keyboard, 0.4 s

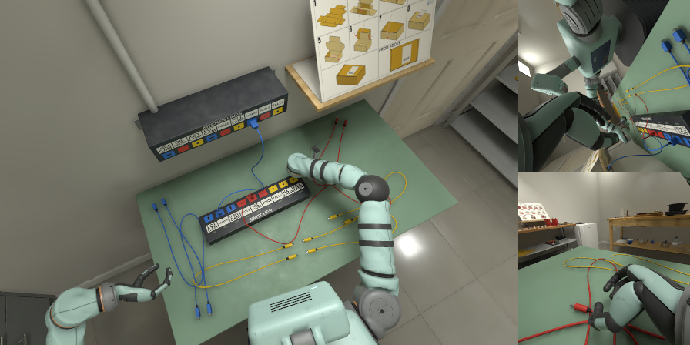R 284 945 482, 58 67 47, 63 0 -77, 13, tips 14 22 90, 14 57 91, 5 36 63. L -284 730 92, 35 50 79, -91 0 41, 23, tips 12 -21 105, 18 -57 105, 3 -57 105. Base. Camera 1806, -3 88 47, 100 3 0

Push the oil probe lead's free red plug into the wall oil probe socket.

R> d13 f14 w12 q1 L> x1
